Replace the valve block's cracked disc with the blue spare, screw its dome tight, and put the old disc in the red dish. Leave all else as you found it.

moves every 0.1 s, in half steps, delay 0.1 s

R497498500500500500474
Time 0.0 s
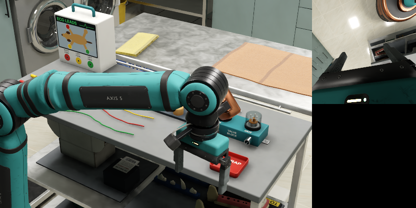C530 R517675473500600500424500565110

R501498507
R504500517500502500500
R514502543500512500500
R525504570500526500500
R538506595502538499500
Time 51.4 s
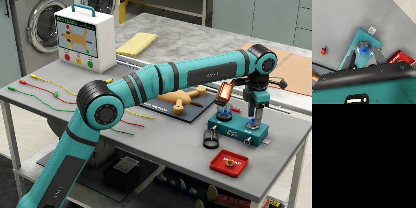C530 R578725614500600500519500402051

hold
hold
R497492500
R497482500
R490468498
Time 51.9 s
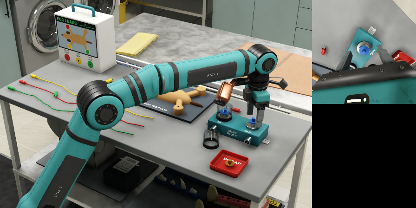C530 R578725614500600500519500402074

R478454495
R452450488
R422456480
R396470473
R382484469
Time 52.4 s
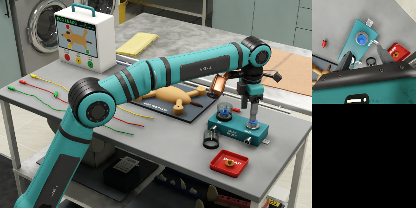C530 R570717612500600500519500402074

R378500467
R377514465
R391532470
R410546475
R438552483
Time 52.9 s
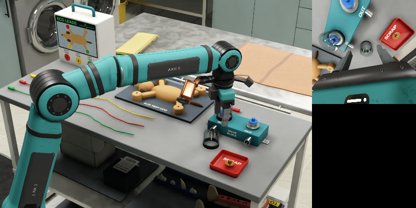C530 R546719606500600500519500402074

R467544491
R485530497
hold
hold
hold
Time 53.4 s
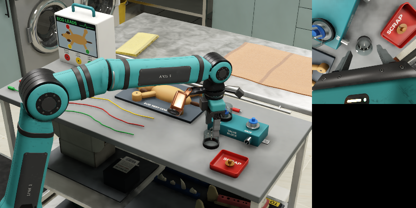C530 R541727604500600500519500402074

hold
R497506500
R497520500
R497538500
R497550500
R496548498
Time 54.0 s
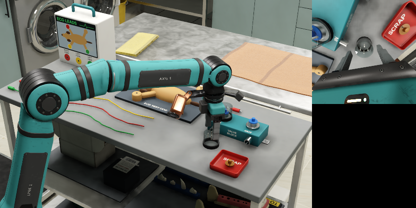C530 R541731604500600500519500402074

R497534500
R497518500
R497506500
hold
hold
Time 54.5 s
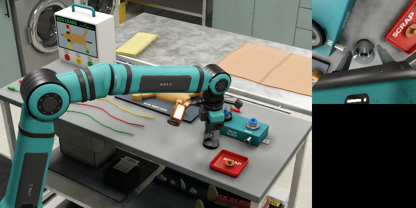C530 R540738604500600500519500402074

hold
R497496500500500500470
hold
hold
hold
hold
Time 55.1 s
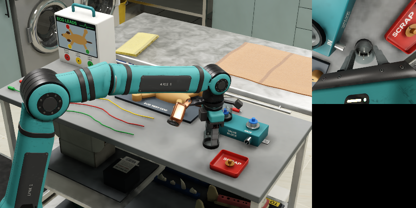C530 R540738604500600500519500402054

R497486500
R498472501
R504446502
R511422504
R529402507
R550394514
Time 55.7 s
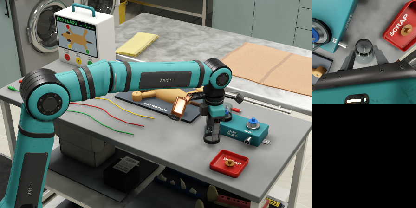C530 R541731604500600500519500402054

R574404522
R594420527
R609442530
R618462531
R615488531
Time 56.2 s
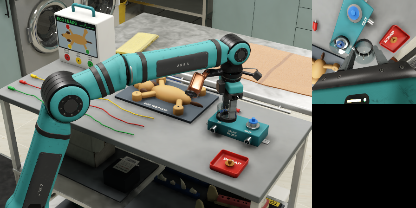C530 R557712609499600500519500402054

R606510530
R579534521
R548550512
R519550505
R504538502
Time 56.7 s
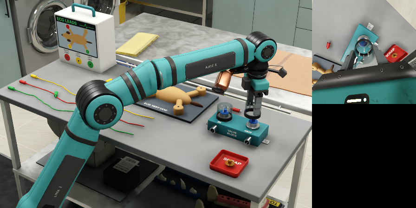C530 R577715614499600500519500402054

R498522501
R498510501
hold
hold
hold
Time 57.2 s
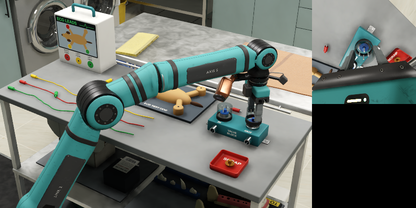C530 R578721614500600500519500402054

R497504500
R496510498
R496514498
R494514499
R497510500
R497508500
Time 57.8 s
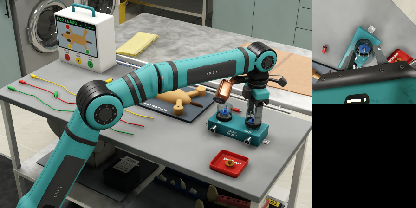C530 R578723614500600500519500402054

R497504500
hold
hold
R497500500500504500500
R498500501500516500500
R498500501500554500500
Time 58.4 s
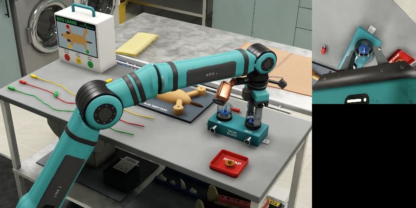C530 R578724614500600500518500402054

R498500501500596500500
R500500500502626499500
R500500500502640499500
R499500498500642500500
R499500498500644500500
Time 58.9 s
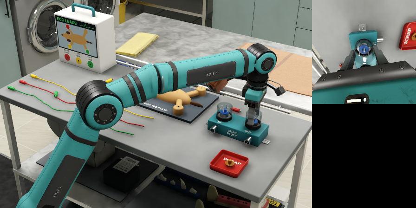C530 R578724615500600500447500416054

R499500498500644500500
R497500500500644500500
R497500500500644500500
R497500500500644500500
R497500500500644500500
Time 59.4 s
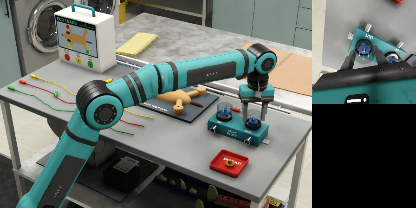C530 R578725615500600500400500504054

R497500500500644500500
R496500498500644500500
R496500498500644500500
R496500498500644500500
R496500498500644500500
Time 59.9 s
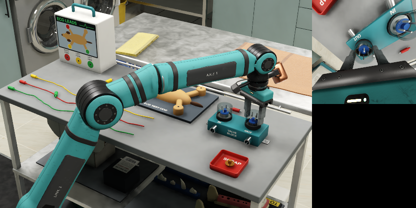C530 R578725615500600500453500588054

R497500500500644500500
R497500500500644500500
R497500500500644500500
R496498501500644500500
R496498501500644500500
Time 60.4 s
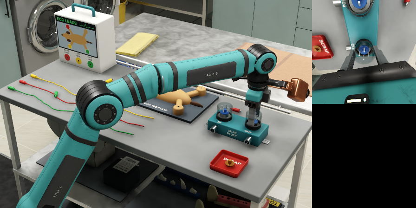C530 R578725614500600500553500585054

R496498501500644500500
R496498501500644500500
R497498500500644500500
R497498500500644500500
R498498501500642500500
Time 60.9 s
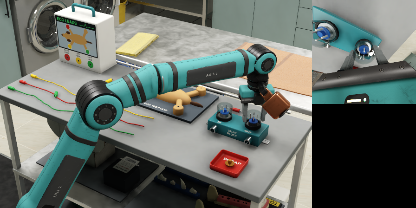C530 R578725614500600500600500496054

R498498501502642499500
R498498501502634499500
R498498501502596499500
R498498501500552500500
hold
